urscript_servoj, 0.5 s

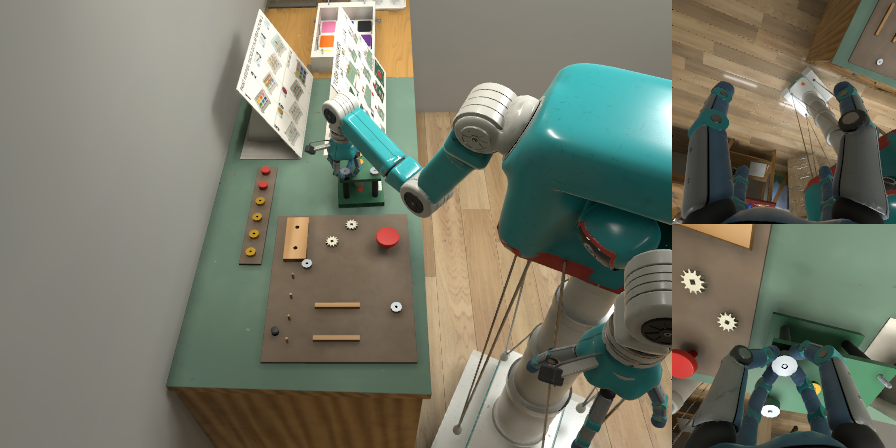R joints -8 16 106 96 2 -114 74, -114 -657 118, 0 1 -100, -100 2 0, 19, tips 0 -16 123, 17 0 122, 0 17 122, -16 0 122. L joints 106 25 -65 79 -74 102 -11, 418 -7 507, 0 0 -100, 0 -100 0, 126, tips 0 73 123, 73 0 123, 0 -73 123, -73 0 123. Torso joints 664. Base. Camera 782 -120 1165, -53 -35 -77, -48 87 -6
servoj([-0.1334, 0.2816, 1.8575, 1.6728, 0.0425, -1.9857, 1.2954]) # right
rq_move(216) # right
set_thumb([0.000, -0.016, 0.123]) # right
set_index([0.017, 0.000, 0.122]) # right
set_middle([0.000, 0.017, 0.122]) # right
set_ring([-0.016, 0.000, 0.122]) # right
servoj([1.8448, 0.4403, -1.1359, 1.3832, -1.2978, 1.7797, -0.1907]) # left
rq_move(0) # left
set_thumb([0.000, 0.073, 0.123]) # left
set_index([0.073, 0.000, 0.123]) # left
set_middle([0.000, -0.073, 0.123]) # left
set_ring([-0.073, 0.000, 0.123]) # left
set_torso([0.664])
set_base([0.000, 0.000, 0.0000])

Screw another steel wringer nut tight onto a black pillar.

servoj([0.0963, 0.3942, 2.1055, 1.6677, -0.3117, -1.9504, 2.0791]) # right
rq_move(246) # right
set_thumb([0.000, 0.002, 0.113]) # right
set_index([-0.007, -0.001, 0.108]) # right
set_middle([0.000, -0.004, 0.110]) # right
set_ring([0.006, -0.001, 0.109]) # right
